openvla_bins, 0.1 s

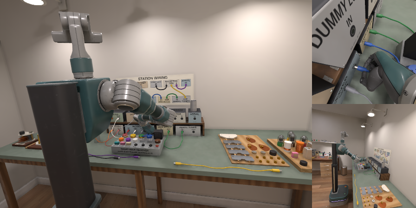R -62 249 1247, -20 66 73, 93 35 -7, 1, tips 16 35 105, 19 58 108, 6 45 63, -10 43 56, -22 42 51. Base. Camera 529, -6 -98 -21

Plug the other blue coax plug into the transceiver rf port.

128 129 127 128 128 128 0 128 128 128 128 128 128 128 128 128 128 128 128 128 128 128 128 128 128
